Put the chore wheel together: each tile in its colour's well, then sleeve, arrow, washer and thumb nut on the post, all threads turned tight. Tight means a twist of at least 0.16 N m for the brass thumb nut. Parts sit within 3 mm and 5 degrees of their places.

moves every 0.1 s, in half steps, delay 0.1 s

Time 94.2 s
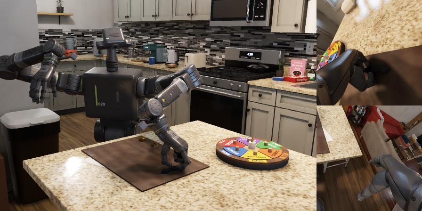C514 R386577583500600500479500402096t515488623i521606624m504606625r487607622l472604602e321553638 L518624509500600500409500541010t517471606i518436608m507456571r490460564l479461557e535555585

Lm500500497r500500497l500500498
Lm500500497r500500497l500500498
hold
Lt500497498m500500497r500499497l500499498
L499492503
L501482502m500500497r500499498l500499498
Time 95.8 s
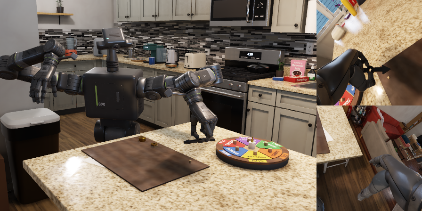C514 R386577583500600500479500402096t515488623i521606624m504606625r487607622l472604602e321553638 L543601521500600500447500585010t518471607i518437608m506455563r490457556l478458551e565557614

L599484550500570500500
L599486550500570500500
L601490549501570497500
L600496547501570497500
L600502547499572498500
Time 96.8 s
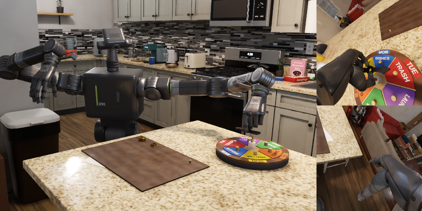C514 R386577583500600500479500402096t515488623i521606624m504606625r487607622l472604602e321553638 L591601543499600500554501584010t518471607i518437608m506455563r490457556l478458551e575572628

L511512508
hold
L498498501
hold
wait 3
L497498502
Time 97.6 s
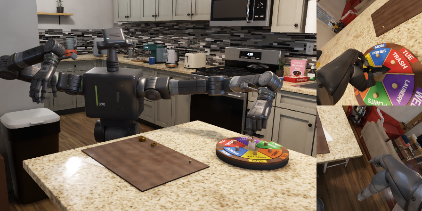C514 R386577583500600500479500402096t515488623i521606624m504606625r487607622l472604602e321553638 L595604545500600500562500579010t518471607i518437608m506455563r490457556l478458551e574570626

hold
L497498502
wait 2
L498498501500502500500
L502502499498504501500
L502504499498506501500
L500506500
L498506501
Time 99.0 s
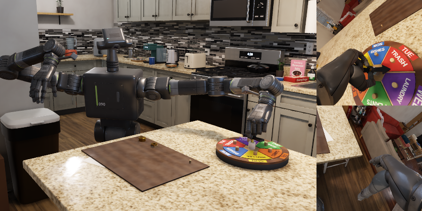C514 R386577583500600500479500402096t515488623i521606624m504606625r487607622l472604602e321553638 L595608544500600500564501577010t518471607i518437608m506455563r490457556l478458551e574570625

L498508501
L498510501
L498510501
L498508501
L498506501
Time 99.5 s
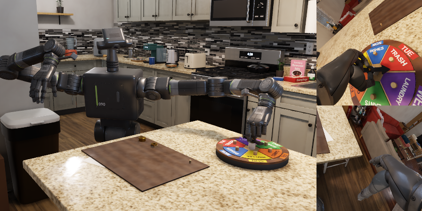C514 R386577583500600500479500402096t515488623i521606624m504606625r487607622l472604602e321553638 L595610544500600499564501577010t516471607i518437608m506455563r490457556l478458551e574571626

hold
hold
Lt500498499i501505498
Lt500499499i500502499
L498498501t500501500i500499500
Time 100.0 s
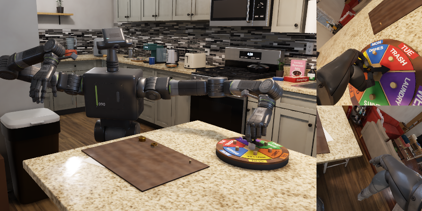C514 R386577583500600500479500402096t515488623i521606624m504606625r487607622l472604602e321553638 L595611544500600499564501577010t516471607i518437608m506455563r490457556l478458551e574571626

Lt500502500
Lt500503500i500498500
Lt499504500i499495500m500501502r500501502l500501501
Lt500508501i499491500m500501506r500502504l500502504
Lt500506500m500502507r501503505l501502506
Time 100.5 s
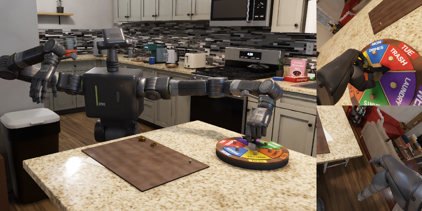C514 R386577583500600500479500402096t515488623i521606624m504606625r487607622l472604602e321553638 L595611544500600500564501577016t516475607i517432608m506456564r490457557l478459551e574571626

Lm500500506r500501506l501500504
Lt500500499i500499499m500500505l500500503
Lr500499503l500500502
L497494504m500500502r500500502
L497488504r500500502l501500501
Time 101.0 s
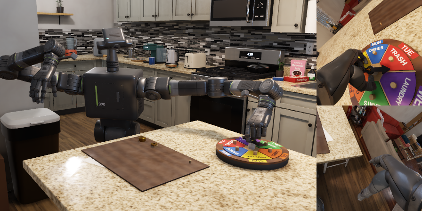C514 R386577583500600500479500402096t515488623i521606624m504606625r487607622l472604602e321553638 L595611544500600499564501577023t516480606i517427607m506457573r490459564l478460558e574571626

L497476502m500500501
L494466501r500501501l500501501
L470456508l500501501
L442454515500502500500
L405462524500506500500
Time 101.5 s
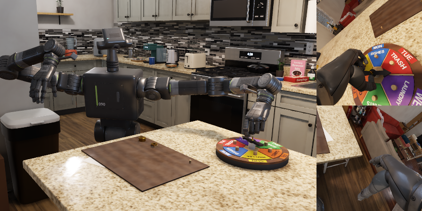C514 R386577583500600500479500402096t515488623i521606624m504606625r487607622l472604602e321553638 L592605545500600499564501577023t516480606i517427607m506457574r490460566l478461559e574571626

L381476528502506499500
L365488530502506499500
L364496531500506500500e508546530
L364502531500508500500
L364508531501508502500
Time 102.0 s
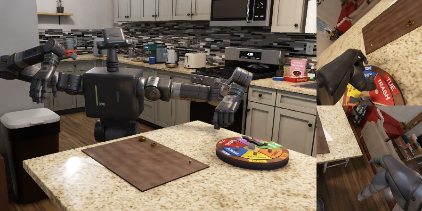C514 R386577583500600500479500402096t515488623i521606624m504606625r487607622l472604602e321553638 L563600551501600499568500574023t516480606i517427607m506457574r490460566l478461559e577583636

L364512531501508502500
L363516529501508502500
L365520530501506502500
L364524531501506502500
L365530530501506502500
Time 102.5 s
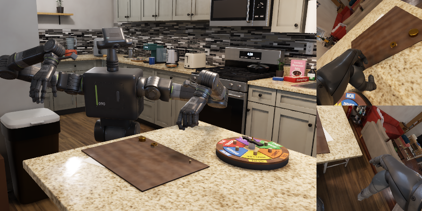C514 R386577583500600500479500402096t515488623i521606624m504606625r487607622l472604602e321553638 L530604559501600500572500570023t516480606i517427607m506457574r490460566l478461559e577587638

L369534528501508502500
L387538524
L409540522501506502500
L439538514
L464534509
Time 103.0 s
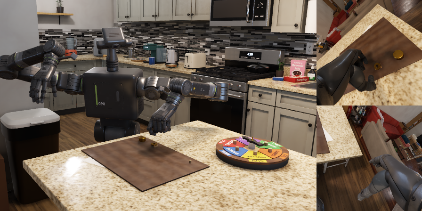C514 R386577583500600500479500402096t515488623i521606624m504606625r487607622l472604602e321552638 L503613565501600500575499566023t516480606i517427607m506457574r490460566l478461559e577578633

L484520504
hold
hold
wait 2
L500500500
hold
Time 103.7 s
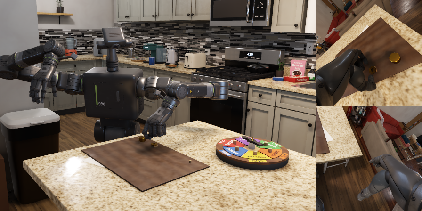C514 R386577583500600500479500402096t515488623i521606624m504606625r487607622l472604602e321552638 L500617565500600500575500566023t516480606i517427607m506457574r490460566l478461559e576576631

hold
L500498500
hold
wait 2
L495506498
L491514496
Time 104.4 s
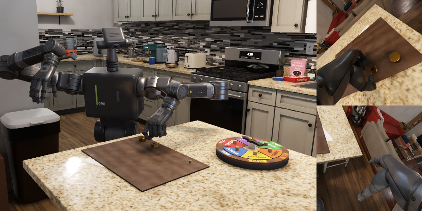C514 R386577583500600500479500402096t515488623i521606624m504606625r487607622l472604602e321552638 L500617565500600500575500566023t516480606i517427607m506457574r490460566l478461559e576577631

L491520496
L495520498
L498518501
L499514503
hold
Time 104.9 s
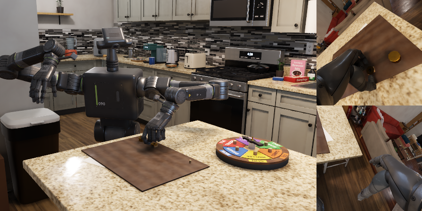C514 R386577583500600500479500402096t515488623i521606624m504606625r487607622l472604602e321552638 L499622564500600500575500566023t516480606i517427607m506457574r490460566l478461559e576576630

hold
hold
Lt501495500i500505500
L500498500
Li501505500
Lt500498500i500505500
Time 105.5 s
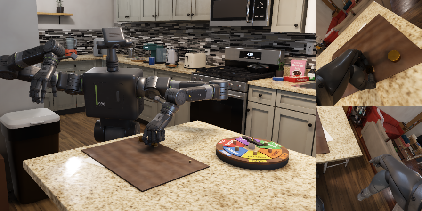C514 R386577583500600500479500402096t515488623i521606624m504606625r487607622l472604602e321552638 L499622564500600500575500566017t517476606i517431607m506457574r490460566l478461559e576576631

Li500505500
Lt500498500i500505500
Lt501497500i501505500
Lt500499500i500501500
Lt500498499i500502499m500500499
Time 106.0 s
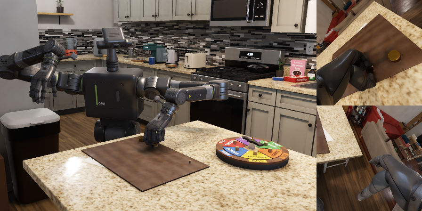C514 R386577583500600500479500402096t515488623i521606624m504606625r487607622l472604602e321552638 L499622564500600500575500566012t517474607i518437608m506457574r490460566l478461559e576576631

Lt500496498i501504497m500500497r500500497l501499498
Lt500495498i501506497
Lt500495498i501507497m500500497r500500497l501499497
Lm500500497r500500497
Lm500500497r500500497l500500498
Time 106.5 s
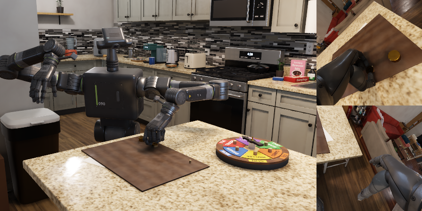C514 R386577583500600500479500402096t515488623i521606624m504606625r487607622l472604602e321552638 L499622564500600500575500566011t517473607i517436608m506457570r490460563l479460556e576576631

L498500501m500500497r500500497l500500498
L498498501
L498492501m500500497r500499497l500499498
L500482500
L508460498500492500500m500500497l500499498
L520442498500482500500
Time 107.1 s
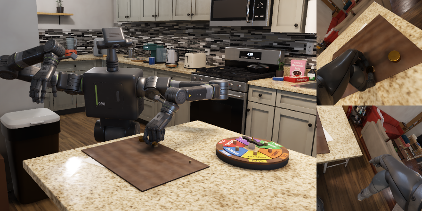C514 R386577583500600500479500402096t515488623i521606624m504606625r487607622l472604602e321552638 L499621564500600500575500566011t517473607i517436608m506457565r490459558l478459553e576576631

L543434494500462500500m500499498r500499499l500499498
L565436489500444500500
L581446484500432500500
L585456484500428500500m500499500r499499499
L587464483500426500500
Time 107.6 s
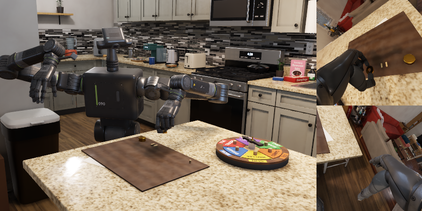C514 R386577583500600500479500402096t515488623i521606624m504606625r487607622l472604602e321552638 L509608562500600500554500584012t517473607i517436608m506456563r490458557l478458551e577582635

L586470481501426497500
L588476480501426497500
L589478482501424497500
L587482483501424497500
L587484483501426497500
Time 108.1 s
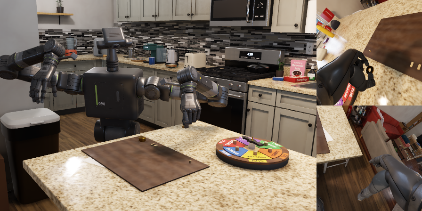C514 R386577583500600500479500402096t515488623i521606624m504606625r487607622l472604602e321552638 L530601558499600500495500600012t517473607i517436608m506455563r490458556l478458551e577585636

L587488483501426497500
L589490482501426497500
L586492481501426497500
L586492481501426497500
L587496483501424497500
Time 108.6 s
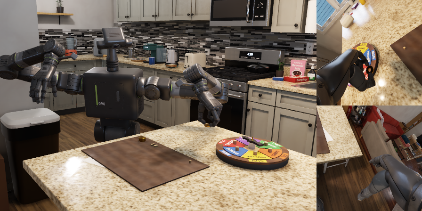C514 R386577583500600500479500402096t515488623i521606624m504606625r487607622l472604602e321552638 L554598553499600501432499574012t517473607i517436608m506455563r490458556l478458551e577579634

L587496483499426498500
L585498484499426498500e488458470
L587500483501426497500
L584506482501426497500
L584508482501428497500
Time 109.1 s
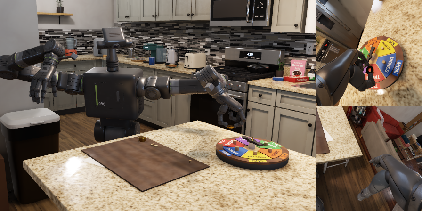C514 R386577583500600500479500402096t515488623i521606624m504606625r487607622l472604602e321552638 L576598549499600501402499519012t517473607i517436608m506455563r490458556l478458551e574568627

L575512486499436498500
L560516489499448498500
L543520494499462498500
L526520497499476498500
L513512499499488498500
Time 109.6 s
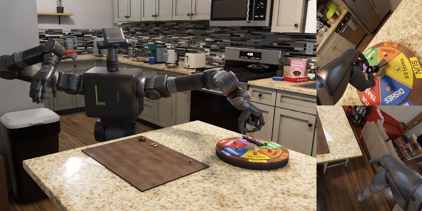C514 R386577583500600500479500402096t515488623i521606624m504606625r487607622l472604602e321552638 L593602545499600500405499469012t517473607i517436608m506455563r490458556l478458551e568560616

hold
hold
hold
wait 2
L497496504
hold
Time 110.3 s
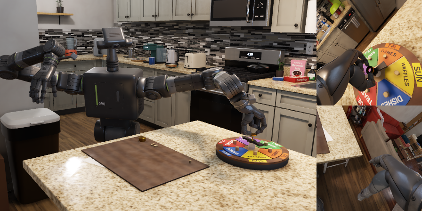C514 R386577583500600500479500402096t515488623i521606624m504606625r487607622l472604602e321553638 L595604545500600500407500464012t517473607i517436608m506455563r490458556l478458551e567560615

hold
hold
L497498504
L497502504
L499504503
L498506501
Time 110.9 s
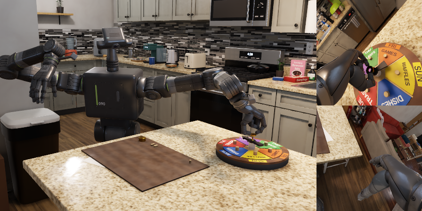C514 R386577583500600500479500402096t515488623i521606624m504606625r487607622l472604602e321553638 L595605545500600500407500464012t517473607i517436608m506455563r490458556l478458551e567560615

L498506501
L497508502
L497508504
L499508503
L499508503
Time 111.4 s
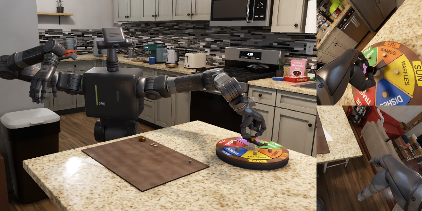C514 R386577583500600500479500402096t515488623i521606624m504606625r487607622l472604602e321553638 L595607545500600500407500464012t517473607i517436608m506455563r490458556l478458551e567561615

L498510501
L498506501
L499502503
hold
hold
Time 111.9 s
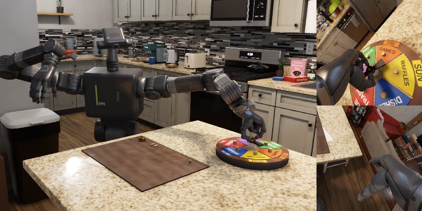C514 R386577583500600500479500402096t515488623i521606624m504606625r487607622l472604602e321553638 L595610545500600500407500464012t517473607i517436608m506455563r490458556l478458551e567561615

hold
Lt500497499i501504499
L498494501t500500499i500501500
L498492501t500501500i500499500
L498488501t500502500i500498500
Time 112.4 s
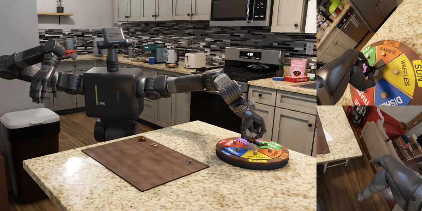C514 R386577583500600500479500402096t515488623i521606624m504606625r487607622l472604602e321553638 L595609545500600500407500464012t517473607i518436609m506455563r490458556l478458551e568561615

L497482504t500503500i500497499
L497472504t499507500i499492499m500501505r500500503l500502503
L498456501i499492499m500500506r500501504l501503505
L498442501m500500506r500500505l501503505
L498444501m500500506r500500504l501501504
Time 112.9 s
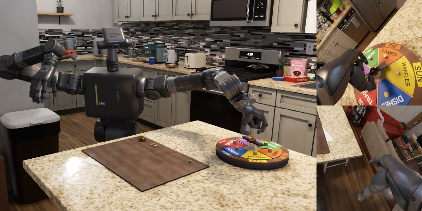C514 R386577583500600500479500402096t515488623i521606624m504606625r487607622l472604602e321553638 L595603545500600500407500464024t516480607i517427607m506456568r490458559l478460554e567560615

L497456504m500501505r500500503l500500504
L499474503
L498488501r500500502
L498496501
Ll501500501
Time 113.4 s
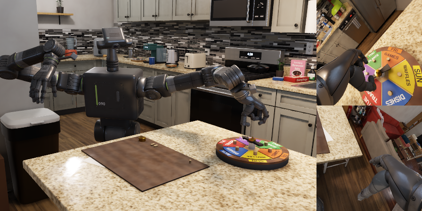C514 R386577583500600500479500402096t515488623i521606624m504606625r487607622l472604602e321552638 L595596545500600500407500464024t516480607i517426607m506456574r490458564l478461559e566556615

Lr500501501
Lt501500500i500499502m500500501
Lt501504508i500493511m499499512
Lt502514515i501481517m498487534
Lt500525515i503474513m499456547r500500501
Lt499525508i507479505m501443536
Lt499516501m502455515
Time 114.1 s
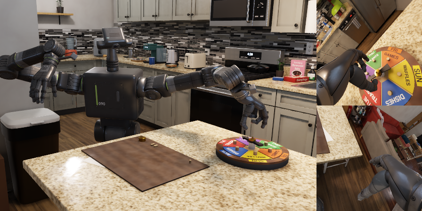C514 R386577583500600500479500402096t515488623i521606624m504606625r487607622l472604602e321552638 L595596545500600500407500464057t518495622i517405625m504442611r490459565l479461560e566556615

Lt498507499i504497499m501476501
Lt499503499
hold
hold
hold
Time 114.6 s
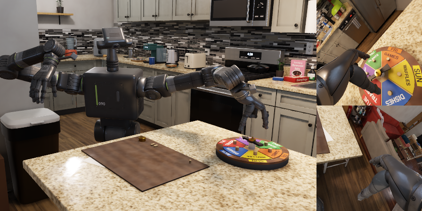C514 R386577583500600500479500402096t515488623i521606624m504606625r487607622l472604602e321552638 L595596545500600500407500464096t516512623i523398625m506394625r490459566l479461560e566556615

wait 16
L497494504t499498501i500498500m500501500
L490486506500502500500t499489502i500504500m500506500
L478476510500504500500t500483501i500510500m500512500
L453472518500510500500i500512500m500512500
L427474525500516500500t500490500i500510500m500512500e513492532
L398480535500524500500t500490500i500511500m500512500e514482541
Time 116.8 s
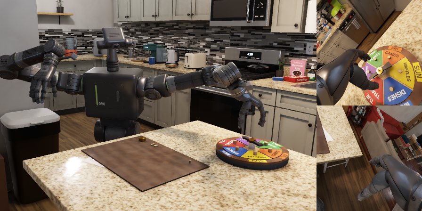C514 R386577583500600500479500402096t515488623i521606624m504606625r487607622l472604602e321552638 L591593547500600500406500467075t515497624i523408626m506405625r490459566l479461560e567556617

L379488543500528500500i500511500m500512500e509472541
L368496547500530500500i500510500m500512500e500458537
L366502548501530502500t500497500i500504500m500505500e488442532
L365506546501530502500t500497500i500503500m500504500e473422525
L364510547501530502500t500497500e456406520
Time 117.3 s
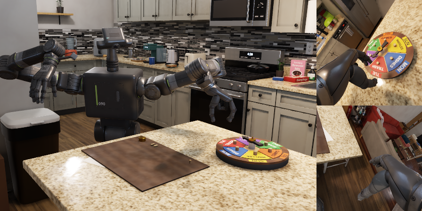C514 R386577583500600500479500402096t515488623i521606624m504606625r487607622l472604602e321553638 L563591556501600499401501490049t515487624i523422626m506422625r490459566l479461560e568548626

L365512546503530501500t499500500m500501500e440396516
L366516548503530501500t500495499i500503499m500503499r500500499l500500499e439414502
L365518546501530502500t500498500i500501500m500501500r500501500l500500499e445438488
L367522545501530502500t500497500i500501500m500502500
L366526543501530502500t500500501i500499500m500499500l500500501
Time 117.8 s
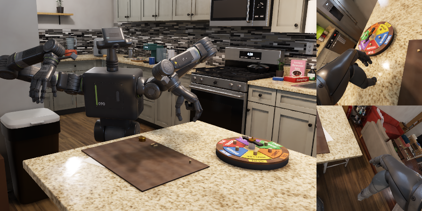C514 R386577583500600500479500402096t515488623i521606624m504606625r487607622l472604602e322552638 L533594566501600500401501513042t515483624i523425625m506425625r490459566l479461559e555527628

L366530543501530502500l500500501e442478446
L368536542502530503500t500501500e445498427
L374540541502528503500e443512415
L390544537502526503500e437520414
L411546529501520502500e445528419
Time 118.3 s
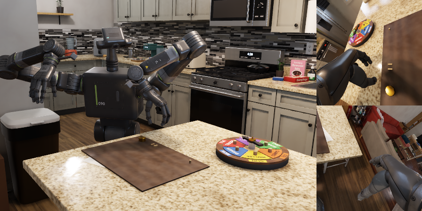C514 R386577583500600500479500402096t515488623i521606624m504606625r487607622l472604602e321552638 L501601577501600500407501537043t515482625i523424625m506424625r490460566l478461560e540522614

L442542519501514502500e462536432
L466534510e479538447
L487520505e495526471
L497508502499502503500
L499500503
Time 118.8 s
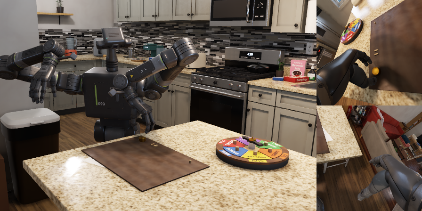C514 R385577583500600500479500402096t515488623i521606624m504606625r487607622l472604602e321552638 L485611582501600500412501548043t515483625i523424625m506424625r490460566l478461560e531529599

hold
hold
hold
hold
L502500499
hold
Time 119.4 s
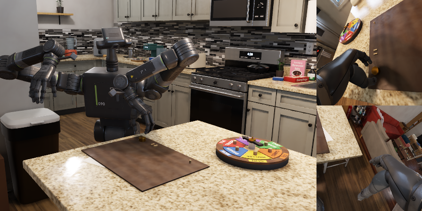C514 R386577583500600500479500402096t515488623i521606624m504606625r487607622l472604602e321552638 L485612582500600500413500549043t515483625i523424625m506424625r490460566l478461560e532529599

L503500501
hold
L501498502
hold
L502504499
L503514498
L505524497
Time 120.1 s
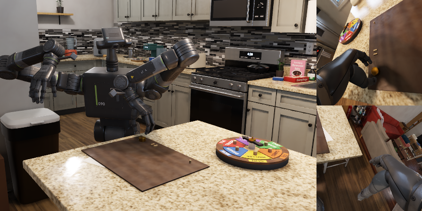C514 R386577583500600500479500402096t515488623i521606624m504606625r487607622l472604602e321552638 L485612581500600500413500549043t515483625i523424625m506424625r490460566l478461560e532530599

L504530500
L503530501e495518482
L501524502e498524480
L501514502e501520486
Le501512493
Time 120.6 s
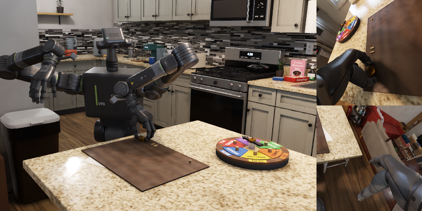C514 R385577583500600500479500402096t515488623i521606624m504606625r487607622l472604602e321552638 L486619581500600500413500549043t515483625i523424625m506424625r490460566l478461560e531534595

hold
hold
Lt500494500i500504500m500504500
hold
Lt500495500i500504500m500504500
Lt500495500i500504500m501504500
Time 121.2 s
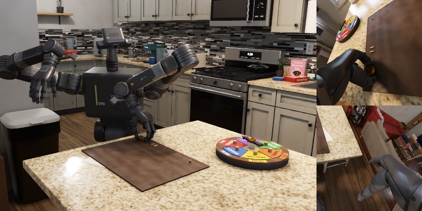C514 R386577583500600500479500402096t515488623i521606624m504606625r487607622l472604602e321552638 L486620581500600500413500549036t515478625i523427625m506427625r490460566l478461560e531535594

Lt500496500i500504500m501504500
Lt500495500i500504500m500504500
Lt500500499i500504500m500504500
Lt500497499i500501500m500501500
Lt500491498i500502499m500502499r500499498l501500498
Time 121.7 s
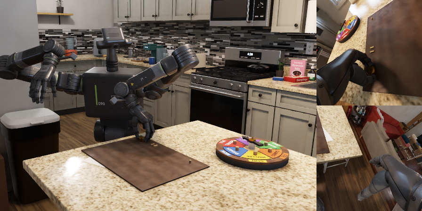C514 R386577583500600500479500402096t515488623i521606624m504606625r487607622l472604602e321552638 L486620581500600500413500549028t515475625i523432625m506432625r490460566l478461560e531535594

Lt501484496i500504498m500504498r500500497
Lt501484496i499506498m499505498r500500497l501500497
Lt501487497m499507498r500500497
Li499507499r500500497l501500497
Lr500500497
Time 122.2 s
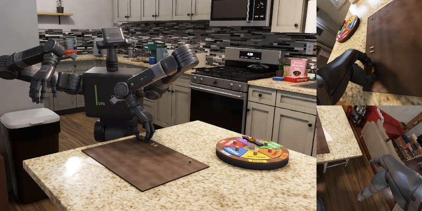C514 R386577583500600500479500402096t515488623i521606624m504606625r487607622l472604602e321552638 L486620581500600500413500549025t515472624i523432625m506432625r490460562l479461557e531535594

Lr500500497l500500498
L499496503r500499497l500500498
L500486500
L503474501500498500500r500499498l500499498
L514454497500494500500
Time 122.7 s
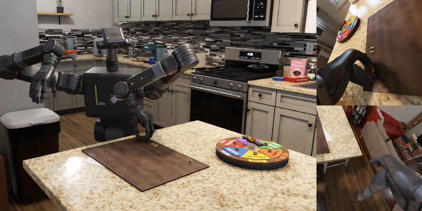C514 R386577583500600500479500402096t515488623i521606624m504606625r487607622l472604602e321552638 L486618581500600500413500549025t515473624i524433625m506432625r490459558l479461553e532535594

L532438491500488500500
L563430481500480500500r500499499l500499499e573502553
L590432472500470500500e583504566
L610444468500462500500e569490578
L617452464500458500500r499499499l500499499e546470586
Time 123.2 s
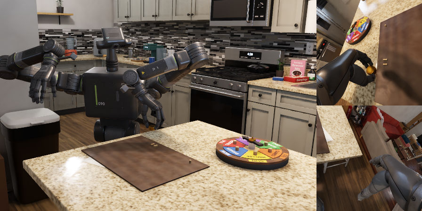C514 R386577583500600500479500402096t515488623i521606624m504606625r487607622l472604602e321552638 L499604576500600500406500534025t515473624i524433625m506432625r490458557l478459551e544533605

L619462463499458498500e533470578
L621468462499458498500e523480561
L624472460501456497500e518490545
L623478461501456497500e504486532
L624482460499456498500e503494517
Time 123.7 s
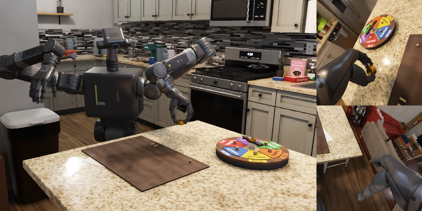C514 R386577583500600500479500402096t515488623i521606624m504606625r487607622l472604602e321552638 L529596567499600501400499499025t515473624i524433625m506432625r490458556l478458551e554529622

L626484459498458497500
L626488459498458497500
L626492459498456497500
L624494460498456497500
L624496460500456496500
